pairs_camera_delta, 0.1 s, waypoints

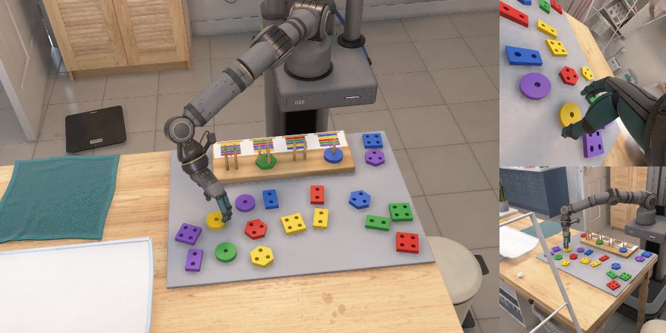R -79 100 1331, 5 70 71, 60 55 -59, 68, tips 13 -1 104, 18 79 105, 3 80 105. Base. Camera 1813, -5 -71 -70

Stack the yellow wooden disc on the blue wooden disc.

position x=-4 y=+16 z=+5 rotation rx=-0.5 ry=+1.2 rz=+1.2 grip=-1 thumb thumb_x=-1 thumb_y=+0 thumb_z=+0 index index_x=+0 index_y=+0 index_z=+0 middle middle_x=+0 middle_y=+0 middle_z=+0 | base forward=+0 left=+0 turn_left=+0.0
